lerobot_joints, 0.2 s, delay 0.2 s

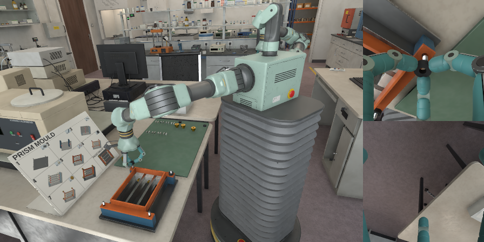R joints 107 66 -65 134 -114 147 153, 285 -299 373, 0 0 -100, 72 70 0, 142, tips 0 -82 147, 71 41 147, -71 41 147. L joints 67 105 -94 98 -108 75 -13, 220 642 87, 0 0 -100, 96 27 0, 17, tips 0 16 132, 15 -8 132, -15 -8 132. Torso joints 350. Base. Camera -598 861 692, 76 -47 -44, -55 -84 -6
{"right_j1.pos": 107.0, "right_j2.pos": 65.9, "right_j3.pos": -64.8, "right_j4.pos": 134.2, "right_j5.pos": -114.1, "right_j6.pos": 147.4, "right_j7.pos": 153.3, "right_grip.pos": 100, "right_thumb_x.pos": 0.0, "right_thumb_y.pos": -81.8, "right_thumb_z.pos": 146.7, "right_index_x.pos": 70.7, "right_index_y.pos": 40.8, "right_index_z.pos": 146.7, "right_middle_x.pos": -70.7, "right_middle_y.pos": 40.8, "right_middle_z.pos": 146.7, "left_j1.pos": 67.4, "left_j2.pos": 105.4, "left_j3.pos": -94.4, "left_j4.pos": 98.1, "left_j5.pos": -108.4, "left_j6.pos": 74.5, "left_j7.pos": -12.9, "left_grip.pos": 12, "left_thumb_x.pos": 0.0, "left_thumb_y.pos": 16.0, "left_thumb_z.pos": 131.7, "left_index_x.pos": 15.0, "left_index_y.pos": -8.1, "left_index_z.pos": 132.2, "left_middle_x.pos": -14.6, "left_middle_y.pos": -8.1, "left_middle_z.pos": 131.8, "t1.pos": 350.1, "forward.pos": 0.0, "left.pos": 0.0, "turn_left.pos": 0.0}

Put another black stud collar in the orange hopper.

{"right_j1.pos": 107.0, "right_j2.pos": 65.9, "right_j3.pos": -64.8, "right_j4.pos": 134.2, "right_j5.pos": -114.1, "right_j6.pos": 147.4, "right_j7.pos": 153.3, "right_grip.pos": 100, "right_thumb_x.pos": 0.0, "right_thumb_y.pos": -81.8, "right_thumb_z.pos": 146.7, "right_index_x.pos": 70.7, "right_index_y.pos": 40.8, "right_index_z.pos": 146.8, "right_middle_x.pos": -70.7, "right_middle_y.pos": 40.8, "right_middle_z.pos": 146.8, "left_j1.pos": 67.4, "left_j2.pos": 105.3, "left_j3.pos": -94.3, "left_j4.pos": 98.6, "left_j5.pos": -108.7, "left_j6.pos": 74.5, "left_j7.pos": -12.4, "left_grip.pos": 2, "left_thumb_x.pos": 0.0, "left_thumb_y.pos": 14.0, "left_thumb_z.pos": 130.7, "left_index_x.pos": 11.4, "left_index_y.pos": -6.6, "left_index_z.pos": 129.9, "left_middle_x.pos": -11.0, "left_middle_y.pos": -6.7, "left_middle_z.pos": 130.1, "t1.pos": 350.1, "forward.pos": 0.0, "left.pos": 0.0, "turn_left.pos": 0.0}
